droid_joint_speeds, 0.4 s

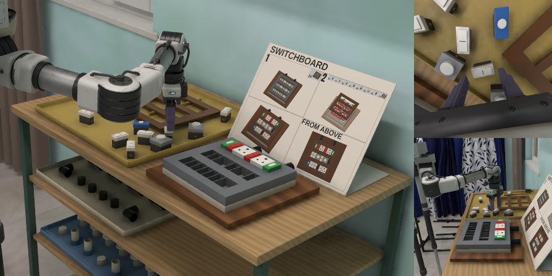R joints 77 85 -87 111 86 -94 73, 674 -168 63, 0 0 -100, 63 77 0, 57. Torso joints 633. Base. Camera -545 -1455 818, 66 62 -41, 70 -71 5

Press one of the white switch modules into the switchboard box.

[0.01, -0.06, -0.07, 0.00, -0.08, 0.04, 0.00, 0.48, 0.000, 0.000, 0.000, 0.000]
